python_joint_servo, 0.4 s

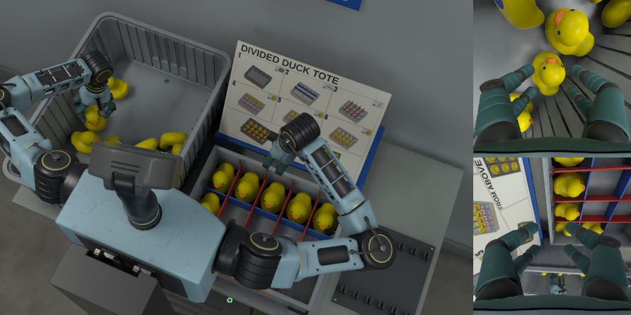R joints 48 54 -43 127 -101 97 63, 401 -158 252, 9 24 -97, -100 4 -9, 36, tips 19 -26 131, 19 26 131, -19 26 131, -19 -26 131. L joints 66 72 -90 99 74 -83 -18, 392 419 88, -18 19 -96, -64 72 26, 47, tips 19 32 131, 19 -32 131, -19 -32 132, -19 31 131. Torso joints 680. Base. Camera -240 -343 1699, 37 18 -91, 40 -92 -1
right.servo_j([0.831, 0.940, -0.752, 2.222, -1.770, 1.695, 1.100])
right.gripper.move(0.036)
right.move_thumb(0.019, -0.026, 0.131)
right.move_index(0.019, 0.026, 0.131)
right.move_middle(-0.019, 0.026, 0.131)
right.move_ring(-0.019, -0.026, 0.131)
left.servo_j([1.150, 1.262, -1.571, 1.733, 1.285, -1.451, -0.314])
left.gripper.move(0.047)
left.move_thumb(0.019, 0.032, 0.131)
left.move_index(0.019, -0.032, 0.131)
left.move_middle(-0.019, -0.032, 0.132)
left.move_ring(-0.019, 0.031, 0.131)
torso.move(0.680)
base.move(0.000, 0.000, 0.000)

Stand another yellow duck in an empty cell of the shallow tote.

right.gripper.move(0.037)
right.move_index(0.019, 0.027, 0.131)
left.servo_j([1.103, 1.249, -1.589, 1.698, 1.260, -1.384, -0.319])
left.move_ring(-0.019, 0.031, 0.132)
